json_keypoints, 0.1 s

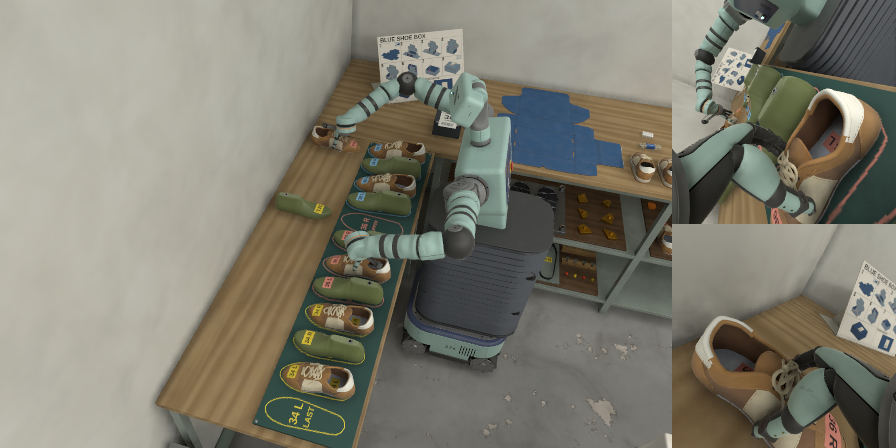R 665 -214 16, 30 0 -95, 0 -100 0, 71, tips 13 0 105, 18 84 106, 3 84 105. L 395 429 50, 20 0 -98, 1 100 0, 65, tips 13 0 105, 18 -78 105, 4 -78 105. Base. Camera 153 1510 1348, 20 -67 -72, -96 -29 1
{"right": {"points": [629.3, -214.4, 130.7, 664.9, -168.9, 16.1, 665.3, -260.1, 16.3], "thumb": [13.5, 0.0, 104.5], "index": [18.0, 83.8, 105.8], "middle": [3.5, 84.0, 104.9]}, "left": {"points": [371.3, 428.4, 167.2, 395.5, 471.3, 49.7, 394.8, 385.9, 49.5], "thumb": [12.5, -0.1, 105.0], "index": [18.1, -78.4, 105.5], "middle": [3.6, -77.8, 105.5]}, "base": [0.0, 0.0, 0.000]}

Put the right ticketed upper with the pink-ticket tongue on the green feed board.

{"right": {"points": [629.5, -214.5, 139.7, 665.1, -177.1, 25.0, 665.5, -252.1, 25.2], "thumb": [13.1, 7.8, 105.0], "index": [17.8, 80.9, 106.5], "middle": [3.3, 78.4, 105.9]}, "left": {"points": [376.1, 425.2, 197.1, 400.1, 475.5, 79.5, 399.3, 374.9, 79.4], "thumb": [12.6, 8.8, 103.9], "index": [18.1, -89.1, 104.2], "middle": [3.7, -86.8, 105.3]}, "base": [0.0, -0.2, 0.000]}
